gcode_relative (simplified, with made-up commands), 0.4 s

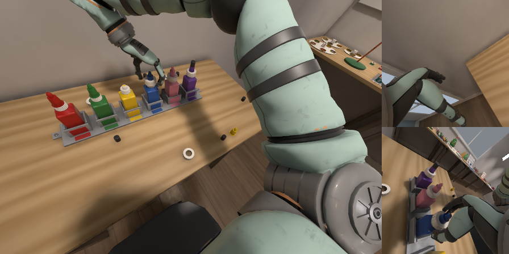R 560 -167 123, 0 0 -100, -72 -69 0, 47, tips 12 10 104, 18 69 105, 4 69 105. L 441 389 284, 0 0 -100, -95 -30 0, 81, tips 13 10 103, 18 -89 104, 3 -90 105. Base. Camera 216 -45 407, 38 -42 -82, -53 -83 17

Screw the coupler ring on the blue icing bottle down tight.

T1 G91 G1 X-0.7 Y-0.5 Z0.3 A0.2 B0.3 C46.5 S47.0
